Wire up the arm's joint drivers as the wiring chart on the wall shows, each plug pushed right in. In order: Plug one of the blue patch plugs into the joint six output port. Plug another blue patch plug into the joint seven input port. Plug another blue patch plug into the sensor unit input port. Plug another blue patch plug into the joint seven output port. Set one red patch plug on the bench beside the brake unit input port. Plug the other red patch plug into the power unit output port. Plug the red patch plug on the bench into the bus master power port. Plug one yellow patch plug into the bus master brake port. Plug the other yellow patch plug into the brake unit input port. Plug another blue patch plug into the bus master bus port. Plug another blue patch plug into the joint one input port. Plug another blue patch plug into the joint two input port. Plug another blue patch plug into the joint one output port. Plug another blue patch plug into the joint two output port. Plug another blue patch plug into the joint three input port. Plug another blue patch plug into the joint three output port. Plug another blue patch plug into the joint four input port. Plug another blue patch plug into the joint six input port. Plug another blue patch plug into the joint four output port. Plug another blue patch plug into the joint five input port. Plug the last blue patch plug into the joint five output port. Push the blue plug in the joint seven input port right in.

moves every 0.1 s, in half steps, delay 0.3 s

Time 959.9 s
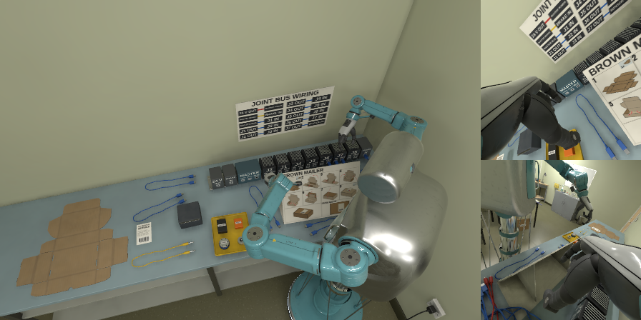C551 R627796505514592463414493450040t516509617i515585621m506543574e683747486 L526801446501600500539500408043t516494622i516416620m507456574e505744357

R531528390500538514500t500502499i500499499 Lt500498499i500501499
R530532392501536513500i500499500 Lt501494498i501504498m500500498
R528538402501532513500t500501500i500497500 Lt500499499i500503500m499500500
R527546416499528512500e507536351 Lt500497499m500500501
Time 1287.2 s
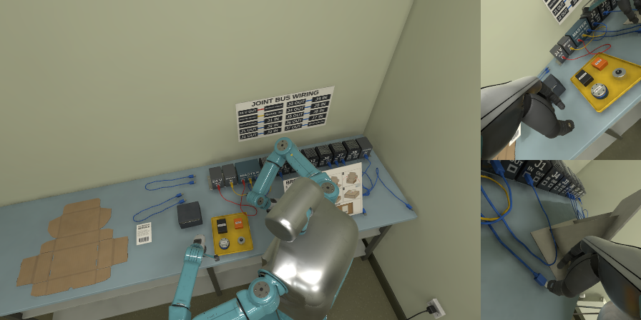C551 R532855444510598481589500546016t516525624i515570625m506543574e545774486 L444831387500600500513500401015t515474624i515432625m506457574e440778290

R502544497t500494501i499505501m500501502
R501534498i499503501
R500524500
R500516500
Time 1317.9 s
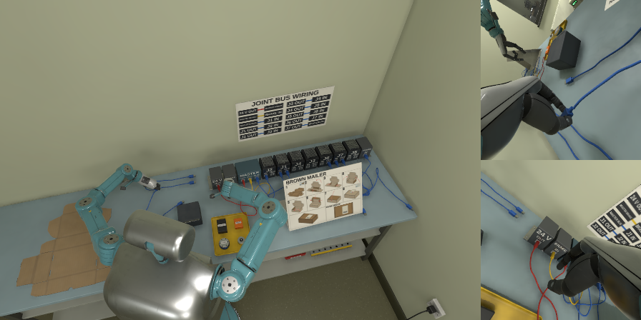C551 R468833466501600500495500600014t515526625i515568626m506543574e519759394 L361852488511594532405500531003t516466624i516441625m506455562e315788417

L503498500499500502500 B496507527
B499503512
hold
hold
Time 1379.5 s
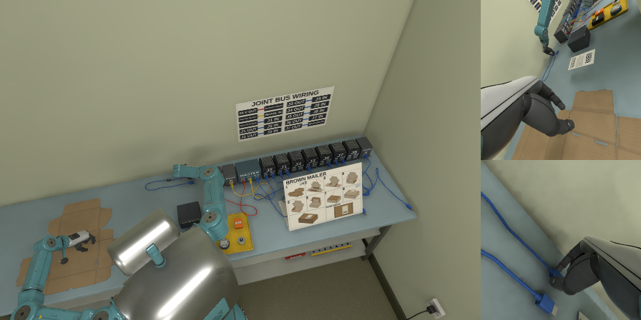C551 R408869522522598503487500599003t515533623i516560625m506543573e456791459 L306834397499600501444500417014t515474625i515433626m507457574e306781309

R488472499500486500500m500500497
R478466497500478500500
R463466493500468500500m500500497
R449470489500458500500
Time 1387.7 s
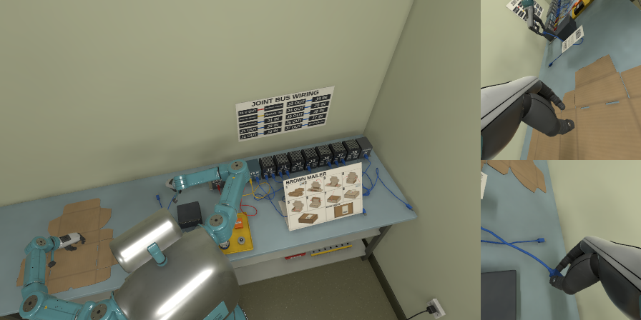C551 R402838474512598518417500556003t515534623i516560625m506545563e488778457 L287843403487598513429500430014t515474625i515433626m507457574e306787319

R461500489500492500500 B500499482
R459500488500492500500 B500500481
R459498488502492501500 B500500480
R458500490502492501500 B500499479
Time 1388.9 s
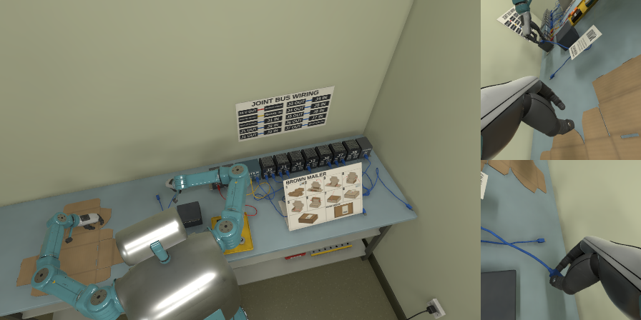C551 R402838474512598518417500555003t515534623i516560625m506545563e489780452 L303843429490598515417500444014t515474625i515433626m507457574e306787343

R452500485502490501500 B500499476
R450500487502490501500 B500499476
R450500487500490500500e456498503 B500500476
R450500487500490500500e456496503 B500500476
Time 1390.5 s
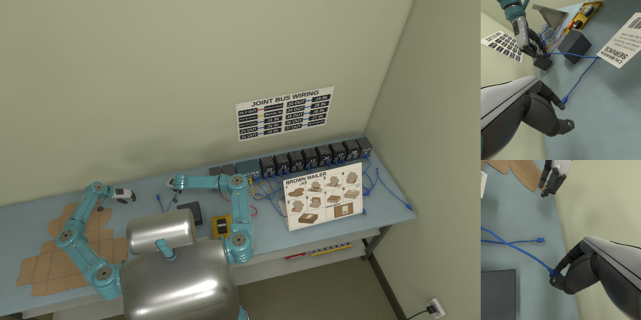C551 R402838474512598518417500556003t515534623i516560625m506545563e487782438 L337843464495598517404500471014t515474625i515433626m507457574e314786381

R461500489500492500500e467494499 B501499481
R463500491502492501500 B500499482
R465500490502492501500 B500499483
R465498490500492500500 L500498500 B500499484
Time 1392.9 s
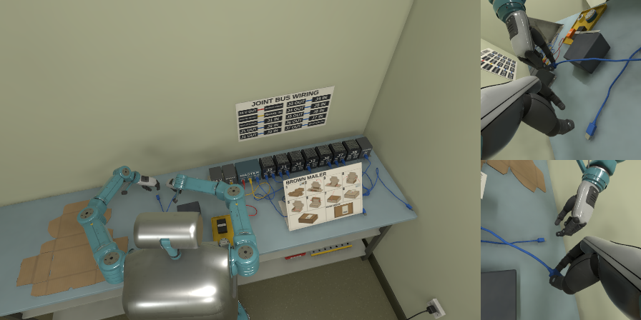C551 R402838474512598518417500556003t516534624i516560625m506545563e483783425 L366843481498598518400500491014t515474625i515433626m507457574e328786406

L496514502504502501500
L493528503512506501500
L490540503516508502500
L489546505517510500500
L489544505514508500500
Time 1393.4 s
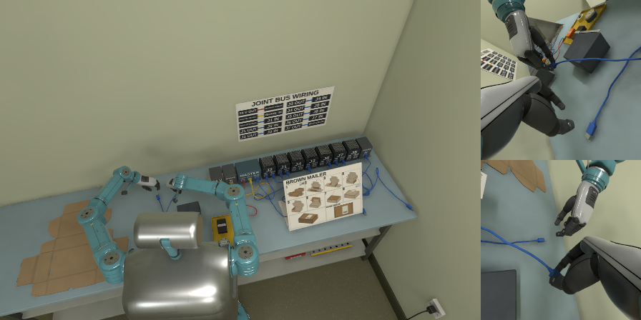C551 R402838474512598518417500556003t517534624i516560625m506545563e483783425 L366844482498598519400500492014t515474625i515433626m507457574e328786405

L492532504512506501500
L496518502507504500500
hold
hold
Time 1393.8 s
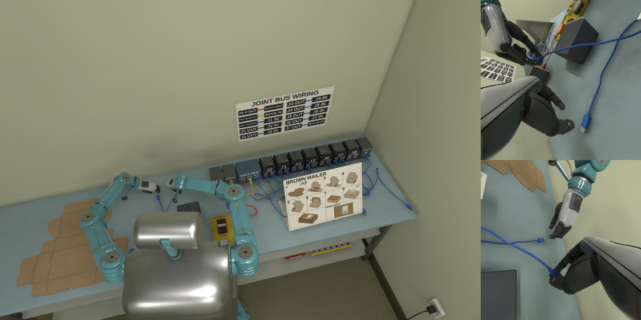C551 R402838474512598518417500556003t517534624i516560625m506545563e483783425 L364853483499595530400500498014t515474625i515433626m507457574e327792403

hold
L500498500500492500500
L502498501500484500500
L505496503500472500500
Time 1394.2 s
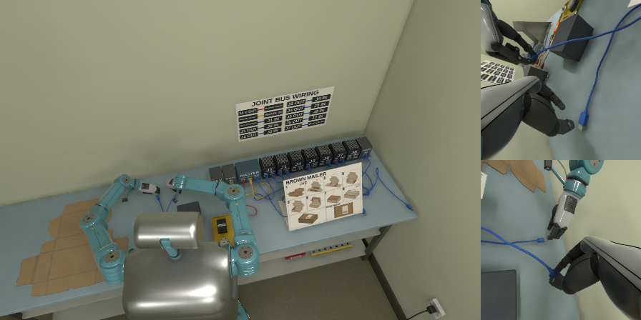C551 R402838474512598518417500556003t517534624i516560625m506545563e483783425 L364855483500594534400500500014t515474625i515433626m507457574e327793403

L508496506500462500500
L508498506500458500500e481480489
L507500505500460500500
L503500502500468500500
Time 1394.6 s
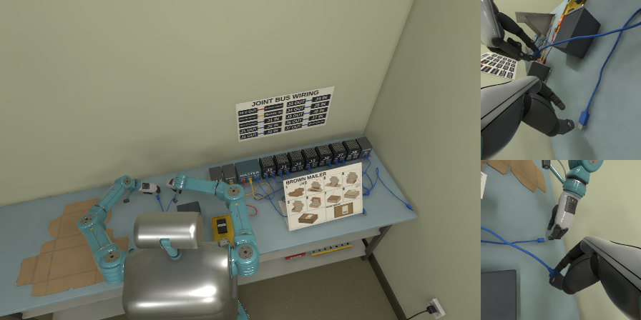C551 R402838474512598518417500556003t517534624i516560625m506545563e483783425 L364855484496594533401500488014t515474625i515433626m507457574e325793401

L503502502500478500500
hold
hold
Rt501515495
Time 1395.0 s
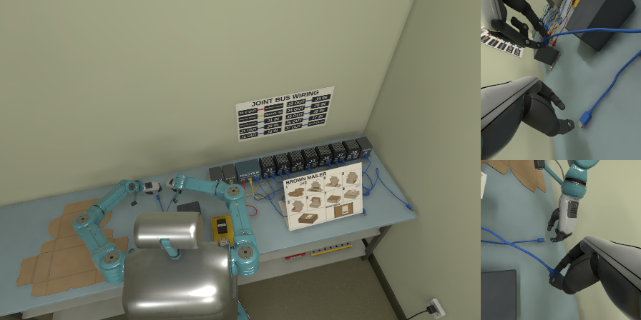C551 R402838474512598518417500556003t517534624i516560625m506545563e483783425 L365855485486594531408499461014t515474625i515433626m507457574e322789400

hold
L501502498
L500510500
L498520499498498499500
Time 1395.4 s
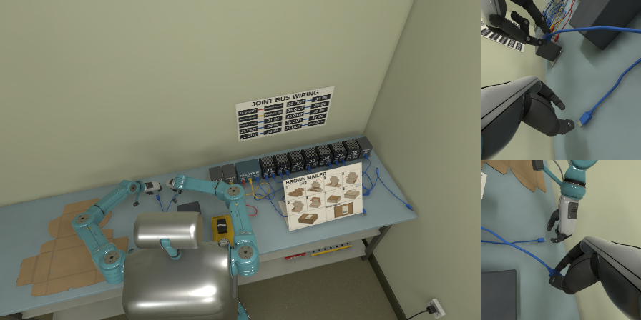C551 R402838474512598518417500556003t516534624i516560625m506545563e483783425 L365855485485594530410499456014t515474625i515433626m507457574e322789400

L499534502
L499544502501500498500
L499542502
L497536500
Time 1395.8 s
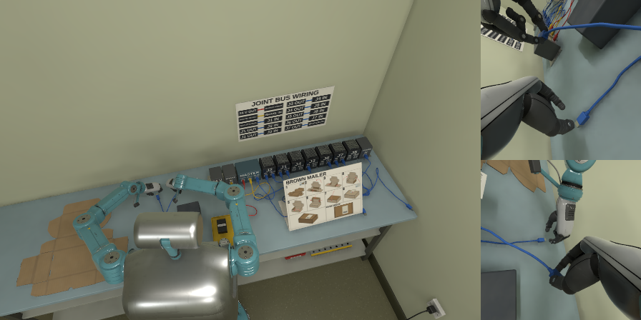C551 R402838474512598518417500556003t516534624i516560625m506545563e483783425 L365858485485595529410500456014t515474625i515433626m507457574e322790400

L500530500
L500524500
L500516500
L500510500
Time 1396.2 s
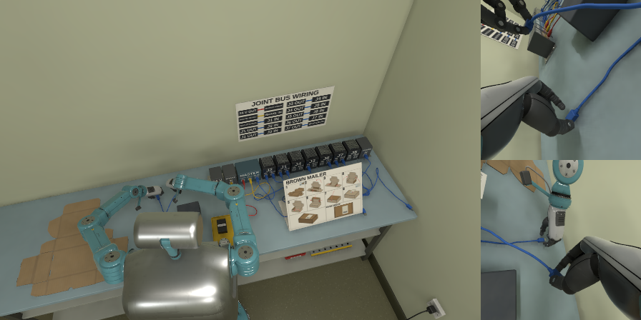C551 R402838474512598518417500556003t516534624i516560625m506545563e483783425 L365866485486594530410500456014t515474625i515433626m507457574e325795400

hold
hold
hold
Lt500494500i500505500
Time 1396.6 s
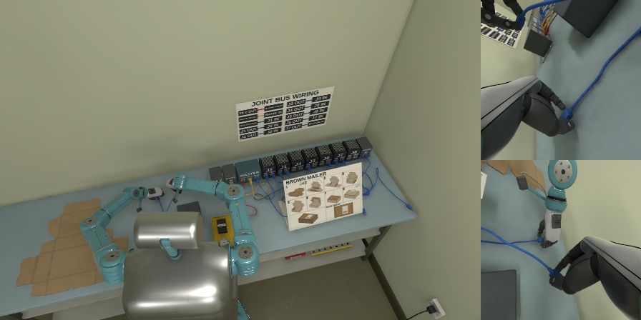C551 R402838474512598518417500556003t516534624i516560625m506545563e483783425 L365870485486594530410500456014t515474625i515433626m507457574e326797400

hold
Lt499494500i500506500
Lt499494500i500506500
Lt500494500i501506500
Lt500498499i500503499
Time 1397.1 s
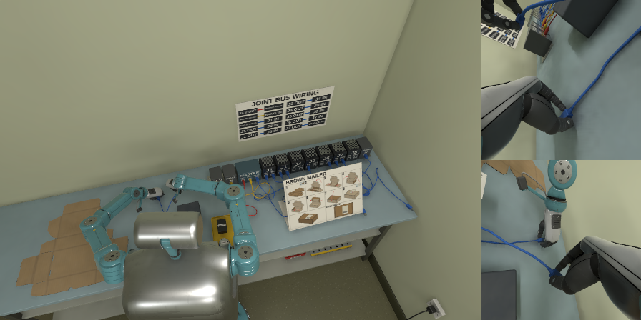C551 R402838474512598518417500556003t516534624i516560625m506545563e483783425 L365870485486594530410500456007t516469625i515437626m507457574e326797400

Lt501491497i501508497m500500499
Lt502485494i503515494m500500497
Lt502480493i503518493
Lm500500497
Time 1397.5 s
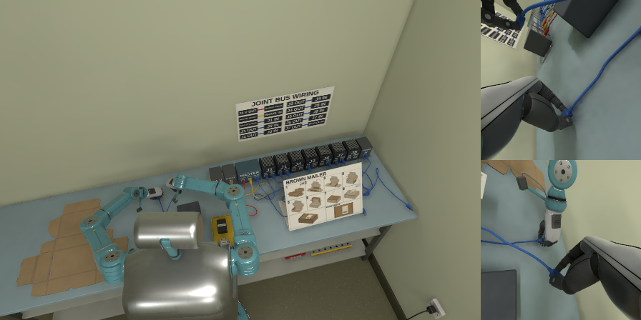C551 R402838474512598518417500556003t516534624i516560625m506545563e483783425 L365870485486594530410500456004t515467625i515440626m507457574e326797400

R500496500 L500498500i503518493m500500497
R500492500 L500492500m500500497
R500484500 L500480500m500500497
R500474500 L500470500e489476502
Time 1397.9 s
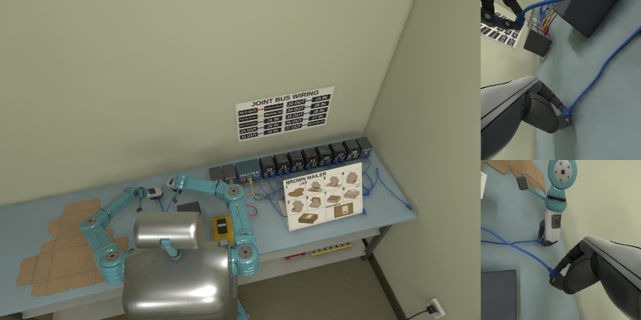C551 R402838474512598518417500556003t516534624i516560625m506545563e483783425 L365870485486594530410500456002t515466624i516441625m507457570e326797400

R502464501 L502458501m500500497
R503456502 L502446501
R509448509500504500500 L504436501
R516440519500508500500 L508424503500502500500t503482494m500499498
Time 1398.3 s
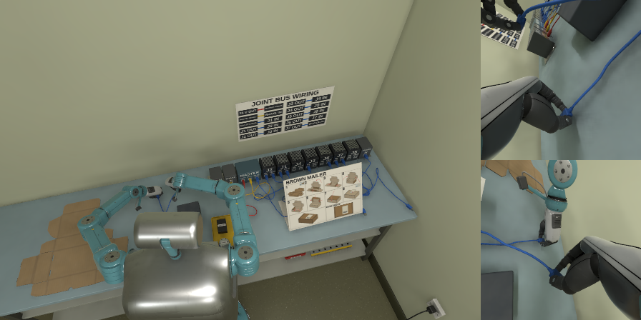C551 R402834474512598518417500556003t516534624i516560625m506545563e483781426 L365865485486594530410500456002t515466624i517440626m507457567e325795400

R524434529500512500500 L514410505500504500500
R532426538500514500500 L517400507500504500500
R538422544500516500500e504452501 L521392508498504499500m500499498e500450510
R541420546500518500500 L524390507498506499500e505448513
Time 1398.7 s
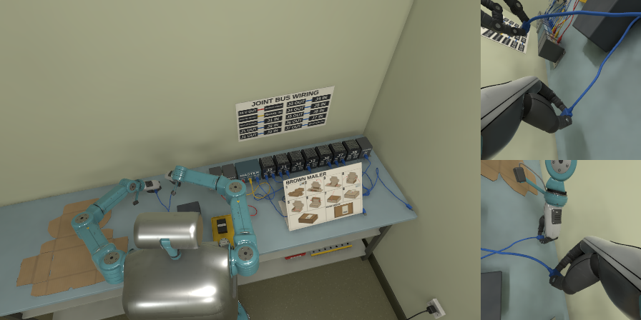C551 R404822477513598517419500559003t516534624i516560625m506545563e485776427 L366850486486594530410501457002t515466624i517440626m507456565e322788400

R541420546500518500500 L523388509500506500500
R541422546500518500500 L521390508500506500500
R536426543501516498500 L521396508
R532434538501514498500e481458492 L520408507500504500500
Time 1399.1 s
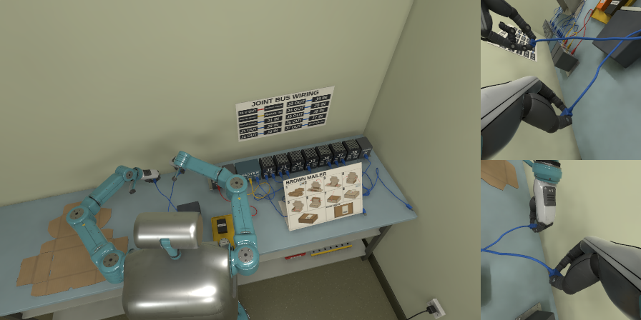C551 R413805486515598515427500569003t516534624i516560625m506545563e486766427 L371827487488594530408501460003t515466624i517440626m507455563e321778402

R525448530500512500500e483460490 L514428505500504500500
R517464522500508500500e484472491 L509452504
R509480511 L505472503
hold
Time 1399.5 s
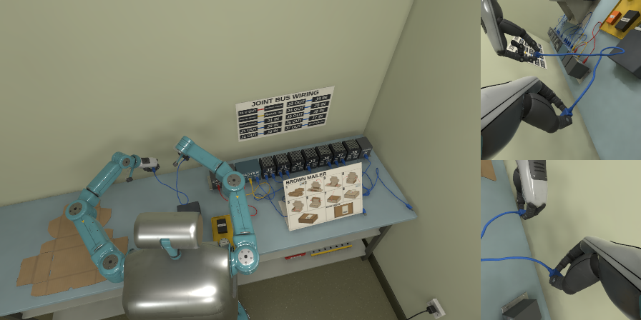C551 R420790495517598514436500577003t516534624i516560625m506545563e483758425 L375806489488594531407501463003t515466624i517440626m507455562e324770405

L502498501
Lt504482493
hold
hold
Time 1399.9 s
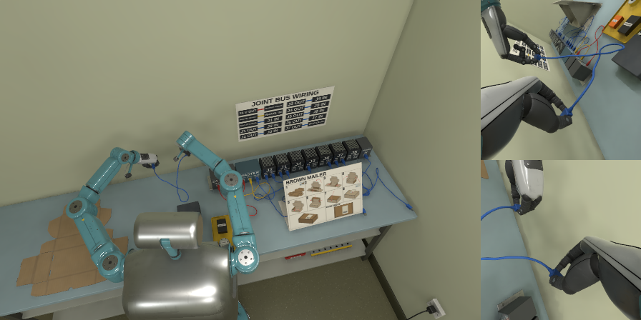C551 R422787497517598513437501578003t516534624i516560625m506545563e481754424 L376801489489594531407501464003t515466624i517440626m507455562e326766406

hold
hold
hold
hold
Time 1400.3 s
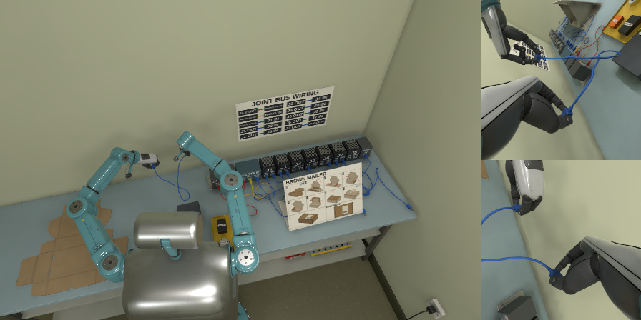C551 R422787497517598513437500578003t516534624i516560625m506545563e481754424 L376800489489594531407501464003t517465624i517440626m507455562e326766406

B501497500
B502490499
B504479497
B506467496
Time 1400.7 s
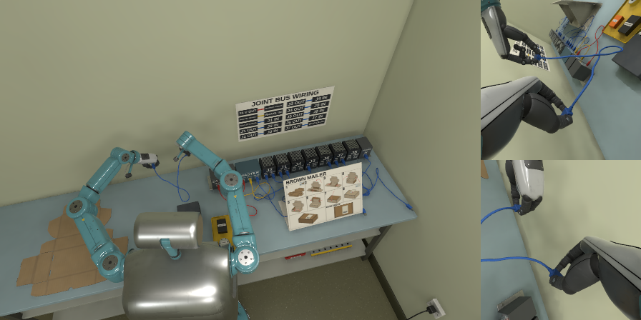C551 R422787497517598513437500578003t516534624i516560625m506545563e481754424 L376801489489594531407501464003t517465624i517440626m507455562e326766406

B509457495
B510450494
L502500501 B511444493
B512440492
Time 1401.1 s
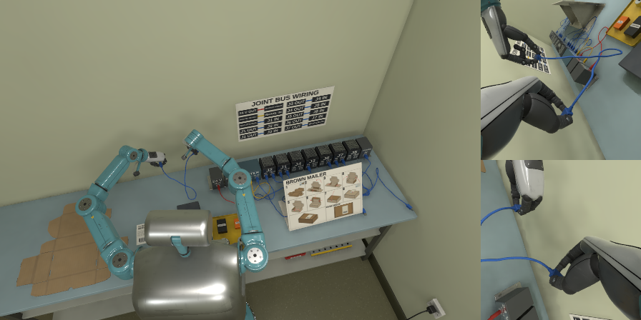C551 R434787499517598513438501579003t516534624i516560625m506545563e490754426 L388801492489594531406501465003t517465624i517440626m507455562e335766409

B512438492
B512438492
Rt501514495i503483493 B512440493
B511444493
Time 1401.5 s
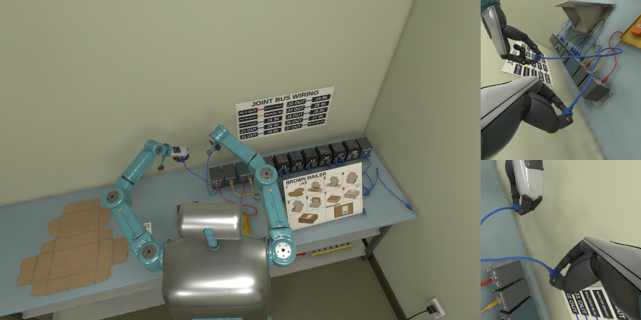C551 R464787505518598513440500580003t516534624i516560625m506545563e517754430 L417800499490594531406501467003t517465624i517440626m507455562e361766416

B510451494
B509459495
B507468496
B504478497
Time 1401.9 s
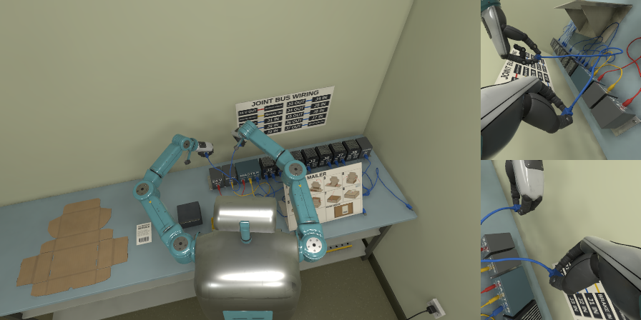C551 R494787510518598512442500581003t516534624i518559625m506545563e546754434 L448801505490594532405501469003t517465624i517440626m507455562e390766424

Lt501482494i502519493 B502489499
B501495500
B503490499
B506478497
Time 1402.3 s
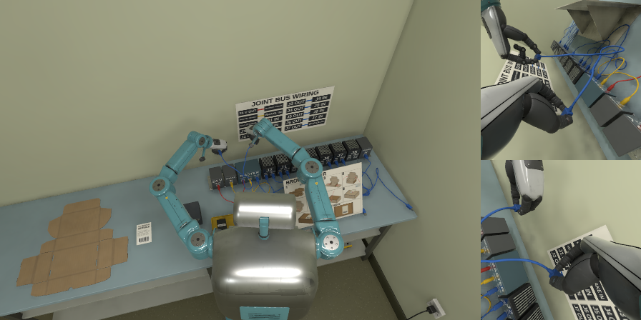C551 R509787513518598512443500582003t515534624i518559625m506545563e562754436 L462801508490594532405500470003t517465624i517440626m507455562e406766428

B509466495
Rt503515495 B512457494
B514450494
B515444494
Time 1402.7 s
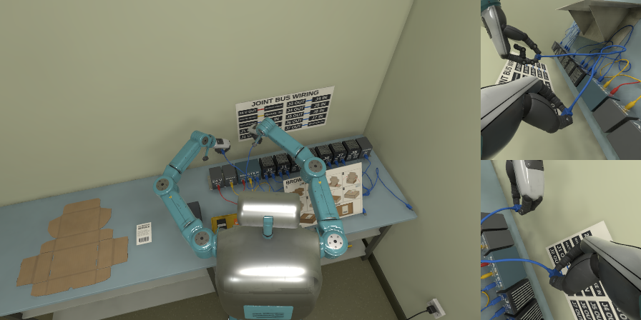C551 R515787514518598512443501582003t515534624i518559625m506545563e568754437 L469801510491594532404501470003t517466624i516441626m507455562e412766430

B516440493
B516439492
B516439492
B516441493
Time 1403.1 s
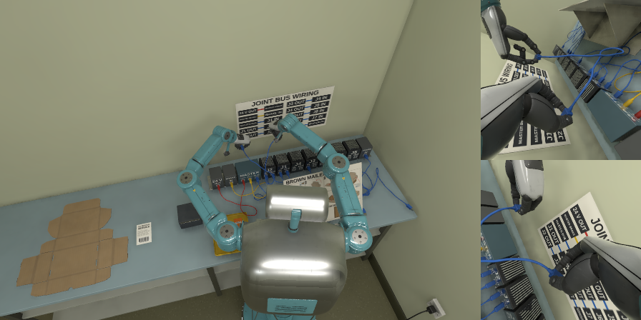C551 R542787520518598512445501583003t516533624i518559625m506545563e591754441 L496801516492594532404501472003t517466624i516441626m507455562e435766437

B515446494
B513453494
B511460495
B508469496
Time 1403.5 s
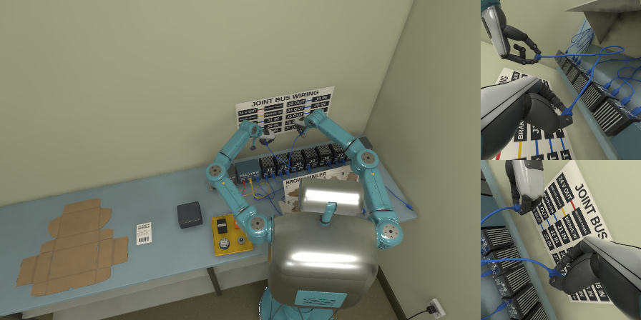C551 R574787525518598511447500585003t516533624i518559625m506545563e621754445 L527801523492594532403501475003t517466624i516441626m507455562e465766445

B505480497
B503491499
Rt503516495i500485494
hold
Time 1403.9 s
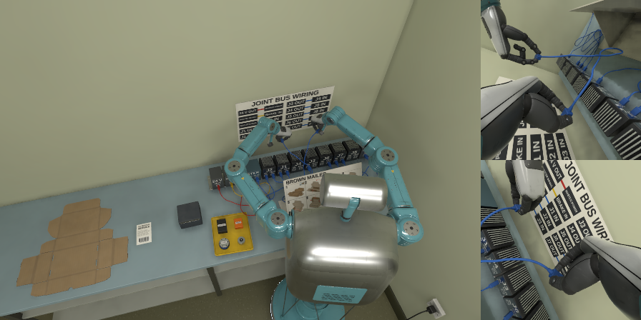C551 R594787528518598511448500585003t516533624i518559625m506545563e641754448 L547801526492594532403500476003t517466624i516441626m507455562e485766450

hold
hold
hold
hold
